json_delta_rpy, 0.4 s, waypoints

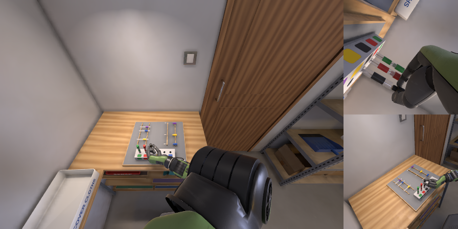R 429 -268 129, 89 -46 -3, 46 89 1, 4, tips 15 33 124, 16 60 125, 7 43 71, -10 41 63. Base. Head -51 44. Camera 102 -64 759, 45 -56 -69, -78 -63 0

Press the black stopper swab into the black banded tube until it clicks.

{"arm": {"position": {"x": 0.2, "y": 1.1, "z": -2.4}, "rotation": {"roll": 0.3, "pitch": -0.2, "yaw": 0.3}, "grip": 0.02, "thumb": {"thumb_x": 0.3, "thumb_y": 1.1, "thumb_z": -1.1}, "index": {"index_x": 0.1, "index_y": -1.3, "index_z": -0.4}, "middle": {"middle_x": -0.1, "middle_y": -0.2, "middle_z": 0.5}, "ring": {"ring_x": 0.0, "ring_y": 0.0, "ring_z": 0.6}}}
